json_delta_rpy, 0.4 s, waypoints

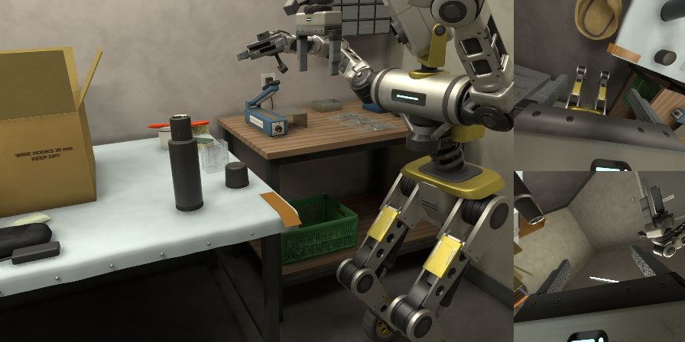R 399 -302 422, 69 72 -5, -68 68 27, 110. L 404 -6 394, 0 0 -100, 0 -100 0, 110. Camera 974 788 500, -42 -84 -34, -88 46 -5

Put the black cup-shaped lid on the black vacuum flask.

{"right": {"position": {"x": 54.1, "y": -44.5, "z": -42.1}, "rotation": {"roll": 51.9, "pitch": 33.4, "yaw": -1.8}}, "left": {"position": {"x": 0.2, "y": -0.1, "z": 0.1}}}
